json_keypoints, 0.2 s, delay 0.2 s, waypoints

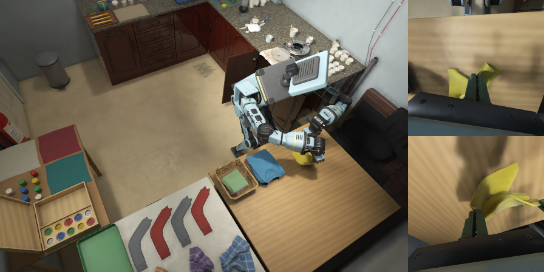R 646 -64 902, 8 26 -96, -98 22 -2, 4. L 481 18 865, -2 -3 -100, 22 97 -3, 3. Base. Camera 1040 -1101 2361, -49 27 -83, 45 89 3
{"right": {"points": [636.7, -95.3, 1017.4, 657.4, -66.4, 902.2, 634.1, -61.3, 901.8]}, "left": {"points": [482.6, 21.5, 985.0, 483.2, 28.9, 864.7, 478.2, 6.8, 865.4]}, "base": [0.0, 0.0, 0.000]}

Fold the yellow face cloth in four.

{"right": {"points": [615.0, -98.2, 1049.2, 628.8, -74.3, 932.0, 609.0, -71.1, 932.0]}, "left": {"points": [477.7, 33.0, 1015.0, 481.2, 42.3, 894.9, 471.3, 20.3, 895.3]}, "base": [-0.4, 0.0, 0.000]}
